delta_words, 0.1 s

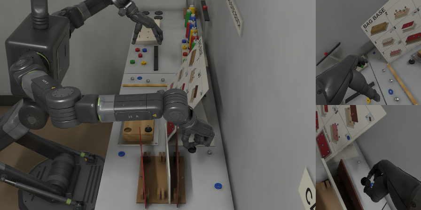R 97 747 807, -9 99 -5, 85 11 52, 0, tips 17 37 106, 19 53 108, 7 44 65, -10 41 57, -22 41 52. L -64 667 1409, 0 100 0, -100 0 3, 96, tips 15 12 123, 21 -106 124, 4 -106 125, -13 -107 122, -28 -104 102. Base. Camera 862, -1 58 81, 100 2 0

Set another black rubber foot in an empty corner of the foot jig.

R left 19 up 58 away 16 tipaway 1 ccw 4 tipright 1 open 1t501504498i501495497m500501499r499501499l500500500 L down 1 B500500500
